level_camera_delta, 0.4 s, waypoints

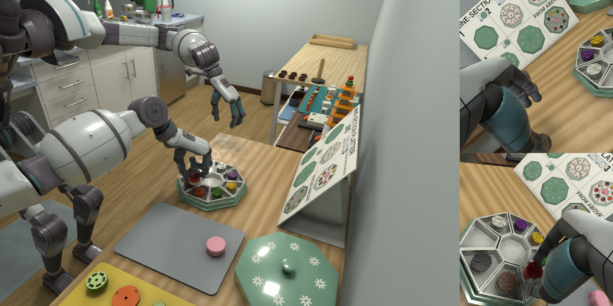R -84 552 716, 1 100 1, 99 -1 12, 17, tips 22 32 153, 23 84 155, 9 54 84. L 7 511 1013, 0 100 1, -84 -1 55, 59, tips 21 -18 153, 33 -98 154, 9 -98 154. Base. Camera 647, 3 55 84, 100 -5 0

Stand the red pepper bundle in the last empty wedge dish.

R523504608500500500485t501505499i501496499m500500500 L500500500500500500501t500500500i500500500m500500500 B500500500
